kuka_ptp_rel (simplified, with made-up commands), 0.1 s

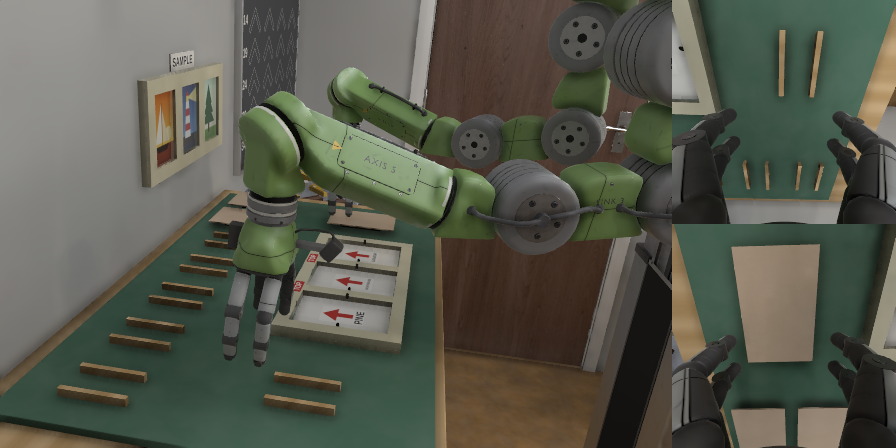R joints 20 -4 69 44 55 -143 -54, 499 -355 67, -4 0 -100, 0 100 0, 105, tips 18 -61 147, 18 60 147, -18 61 146, -18 -61 146. L joints 11 -13 83 40 51 -134 -51, 523 279 96, 7 0 -100, 0 100 0, 108, tips 18 62 147, 18 -61 147, -18 -62 147, -18 62 147. Torso joints 760. Base. Camera 352 924 489, 12 -93 -35, -99 -15 7

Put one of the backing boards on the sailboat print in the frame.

R: PTP_REL {A1 0.15, A2 0.14, A3 -0.53, A4 0.16, A5 -0.37, A6 0.49, A7 -0.52}
R: GRIP(105.3)
L: GRIP(107.4)
